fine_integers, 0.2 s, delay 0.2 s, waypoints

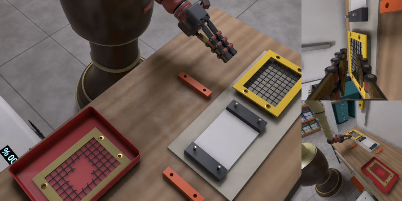R 584 -145 900, 92 -19 -34, -34 7 -94, 18. Base. Camera 720 -803 1580, -30 47 -83, 85 53 0
58363,-14501,90002,-13387,16320,-11418,1751,0,0,0

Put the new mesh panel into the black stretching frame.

62272,-8057,87954,-12931,15807,-11832,1751,-8,4,0
